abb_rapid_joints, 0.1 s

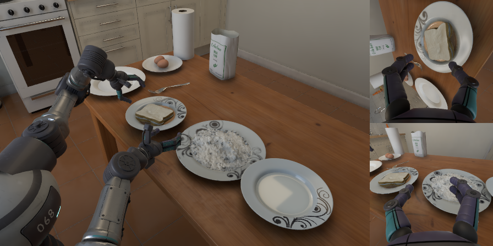R joints 93 -2 97 92 34 31 -33, 333 226 138, 37 91 -16, 93 -37 5, 55, tips 0 -33 96, 8 32 97, -8 33 97. L joints 92 103 137 131 84 115 -117, 200 406 149, 43 45 -78, -54 -57 -62, 53, tips 0 32 96, 8 -31 97, -8 -32 97. Torso joints 103. Camera 451 -275 559, -11 79 -60, 99 13 -2
T_ROB_R: MoveAbsJ [92.8,-1.7,96.8,91.9,34.1,30.6,-33.3], vmax, fine, tool0;
T_ROB_R: g_MoveTo 54.7;
T_ROB_R: Set_thumb [0.0,-33.4,96.2];
T_ROB_R: Set_index [7.6,32.3,97.0];
T_ROB_R: Set_middle [-7.6,32.9,96.7];
T_ROB_L: MoveAbsJ [92.3,103.1,137.5,130.6,84.1,115.0,-116.6], vmax, fine, tool0;
T_ROB_L: g_MoveTo 52.7;
T_ROB_L: Set_thumb [0.0,32.4,96.1];
T_ROB_L: Set_index [7.6,-31.5,96.8];
T_ROB_L: Set_middle [-7.6,-31.7,97.1];
Set_torso [102.6];

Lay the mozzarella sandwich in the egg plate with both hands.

Stop;
